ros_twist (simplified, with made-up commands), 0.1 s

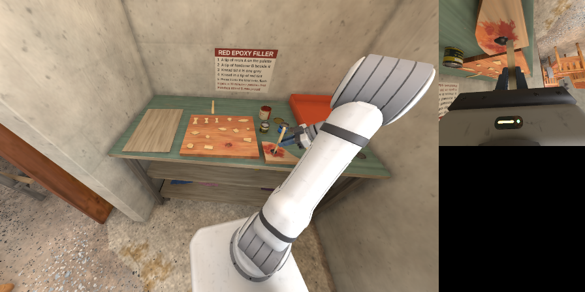R 426 -262 119, 36 64 -68, -87 49 0, 15. Base. Camera 1 134 627, 67 -14 -73, -21 -98 0

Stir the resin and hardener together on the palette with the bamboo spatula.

twist: {linear: {x: 0.053, y: -0.035, z: 0.000}, angular: {x: 0.00, y: 0.00, z: 0.00}}
gripper: {position: 0.007}
cmd_vel: {linear: {x: 0.000, y: 0.000}, angular: {z: 0.00}}
